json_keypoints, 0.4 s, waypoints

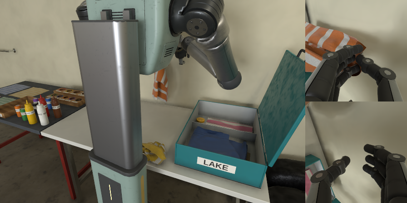R 596 15 411, 81 8 -58, 58 6 82, 29, tips 0 -21 146, 23 24 148, 0 26 147, -23 20 148. L 587 222 438, 82 8 -57, 57 6 82, 0, tips 0 8 144, 23 3 144, 0 -8 148, -23 3 144. Base. Camera -549 -420 648, 79 46 -41, 50 -86 -1
{"right": {"points": [498.4, 5.1, 480.5, 581.7, 13.2, 391.0, 610.0, 16.0, 431.2], "thumb": [0.0, -21.1, 146.4], "index": [23.0, 23.7, 148.1], "middle": [0.0, 25.8, 147.3], "ring": [-23.0, 20.1, 147.9]}, "left": {"points": [489.3, 212.1, 506.1, 593.1, 222.1, 445.8, 581.7, 221.0, 429.4], "thumb": [0.0, 8.5, 144.3], "index": [23.0, 3.0, 144.0], "middle": [0.0, -7.8, 148.3], "ring": [-23.0, 3.0, 144.2]}, "base": [0.0, 0.0, 0.000]}

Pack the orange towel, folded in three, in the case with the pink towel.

{"right": {"points": [473.3, -6.1, 397.2, 528.6, 32.6, 288.3, 590.5, 18.3, 351.6], "thumb": [0.0, -44.6, 144.6], "index": [23.0, 43.1, 146.1], "middle": [0.0, 43.3, 146.4], "ring": [-23.0, 42.6, 146.4]}, "left": {"points": [489.1, 211.5, 506.3, 592.9, 221.5, 446.1, 581.6, 220.4, 429.7], "thumb": [0.0, -2.3, 138.6], "index": [23.0, 3.6, 143.3], "middle": [0.0, 4.0, 143.0], "ring": [-23.0, 4.3, 143.4]}, "base": [0.1, 0.0, 0.000]}
